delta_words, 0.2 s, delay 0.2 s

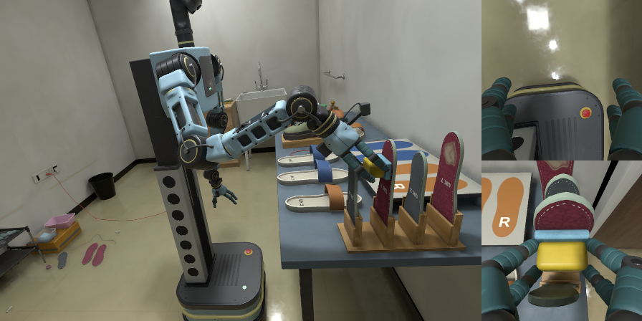R 268 272 551, 67 74 -8, -11 -1 -99, 50, tips 18 -33 130, 19 34 131, -19 33 131, -19 -32 131. L -203 785 1349, 19 96 22, 97 -15 -18, 112, tips 19 66 131, 19 -66 131, -19 -66 131, -19 66 131. Base. Camera 1281, -5 37 93, 99 14 0

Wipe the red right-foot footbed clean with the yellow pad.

R right 3 up 33 tipaway 0 close 15t500521495i498468490m498467489r498532489 L right 0 B500500500
